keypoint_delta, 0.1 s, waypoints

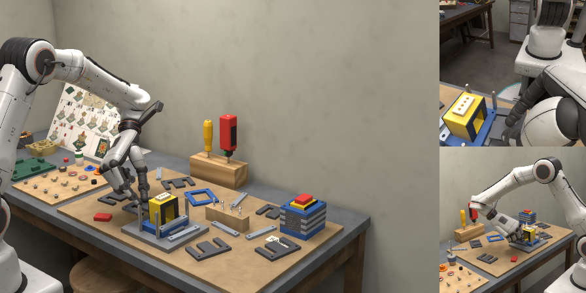R -225 610 1339, 41 85 -32, -65 2 -76, 0, tips 18 53 177, 23 81 179, 9 64 89, -14 61 79, -31 59 72. Base. Camera 1496, -1 33 94, 100 2 0

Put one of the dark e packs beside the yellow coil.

R501504499499502504499502504t505522493i504478492m500500500r499500500l501500500 B500500500
